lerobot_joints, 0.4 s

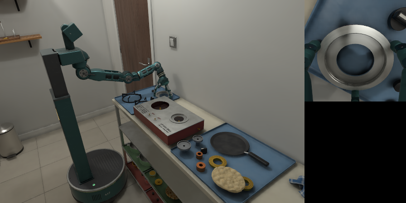R joints 11 66 42 -37 -91 -117, 668 -180 32, 0 0 -100, -17 99 0, 145, tips 0 -81 153, 70 40 152, -70 40 153. Torso joints 531. Base. Camera -194 -1537 789, 43 78 -46, 86 -51 -7
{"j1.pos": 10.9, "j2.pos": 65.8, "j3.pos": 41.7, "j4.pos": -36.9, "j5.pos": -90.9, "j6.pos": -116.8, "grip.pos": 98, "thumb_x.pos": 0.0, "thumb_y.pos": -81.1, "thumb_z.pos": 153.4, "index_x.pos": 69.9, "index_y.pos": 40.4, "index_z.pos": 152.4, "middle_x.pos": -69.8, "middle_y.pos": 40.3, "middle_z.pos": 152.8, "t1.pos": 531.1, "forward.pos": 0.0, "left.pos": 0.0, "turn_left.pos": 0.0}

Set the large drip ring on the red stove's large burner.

{"j1.pos": 15.0, "j2.pos": 66.6, "j3.pos": 54.8, "j4.pos": -37.4, "j5.pos": -101.1, "j6.pos": -126.2, "grip.pos": 88, "thumb_x.pos": 0.0, "thumb_y.pos": -64.6, "thumb_z.pos": 157.2, "index_x.pos": 44.8, "index_y.pos": 26.4, "index_z.pos": 157.1, "middle_x.pos": -45.2, "middle_y.pos": 26.1, "middle_z.pos": 157.3, "t1.pos": 531.2, "forward.pos": 0.0, "left.pos": 0.0, "turn_left.pos": 0.0}
